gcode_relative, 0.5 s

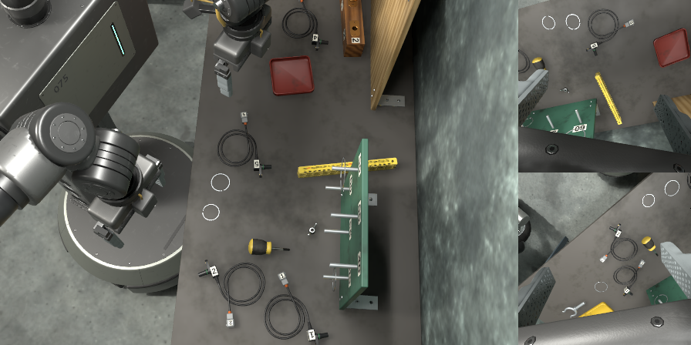R 354 -172 398, 0 0 -100, 0 100 0, 110. L 363 150 397, -1 0 -100, 0 100 0, 110. Base. Camera 662 -308 1295, -18 30 -94, 86 50 0

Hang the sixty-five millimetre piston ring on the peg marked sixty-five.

T1 G91 G1 X0.2 Y1.1 Z0.2
T2 G91 G1 X-0.9 Y1.1 Z0.4
M100 (base) -97.7 -7.7 9.4
